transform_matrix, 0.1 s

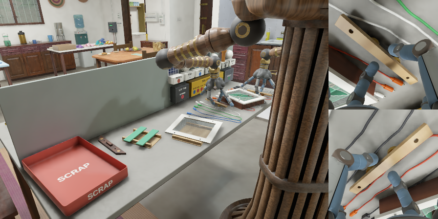R 823 -184 829, -8 8 -99, -67 74 11, 33, tips 0 -26 179, 145 0 159, 0 26 179, -145 0 158. L 644 196 830, 6 -13 -99, -53 84 -14, 32, tips 0 26 179, 143 0 160, 0 -26 179, -146 0 158. Base. Camera -799 576 1397, 92 -1 -39, -2 -100 -3
right matrix: -0.742 -0.666 -0.075 0.823 -0.670 0.738 0.081 -0.184 0.002 0.110 -0.994 0.829; gripper: 0.033; thumb: 0.000 -0.026 0.179; index: 0.145 0.000 0.159; middle: 0.000 0.026 0.179; ring: -0.145 0.000 0.158
left matrix: -0.847 -0.528 0.061 0.644 -0.531 0.838 -0.128 0.196 0.016 -0.141 -0.990 0.830; gripper: 0.032; thumb: 0.000 0.026 0.179; index: 0.143 0.000 0.160; middle: 0.000 -0.026 0.179; ring: -0.146 0.000 0.158
base: 0.000 0.000 0.000

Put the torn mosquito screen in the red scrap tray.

right matrix: -0.743 -0.665 -0.075 0.823 -0.670 0.738 0.081 -0.184 0.002 0.111 -0.994 0.855; index: 0.146 0.000 0.157; middle: 0.000 0.025 0.179; ring: -0.146 0.000 0.158
left matrix: -0.847 -0.528 0.061 0.644 -0.531 0.837 -0.128 0.196 0.016 -0.141 -0.990 0.857; index: 0.146 0.000 0.157; middle: 0.000 -0.025 0.178; ring: -0.146 0.000 0.157
